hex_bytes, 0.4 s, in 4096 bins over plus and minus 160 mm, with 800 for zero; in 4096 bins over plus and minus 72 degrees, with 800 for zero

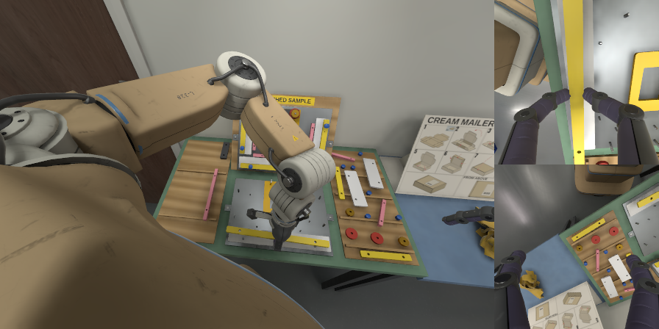R 427 336 87, 0 100 0, -77 0 64, 126, tips 0 -74 146, 0 74 147. L 83 568 179, -1 100 0, 14 0 99, 13, tips 0 15 145, 0 -15 146. Base. Head 40 52. Camera 630, 0 79 61, 100 0 0

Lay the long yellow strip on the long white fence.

80080080080080080000080080080080080080077A7BD86C7FA8027D5FF1800800800800800800800800800800800
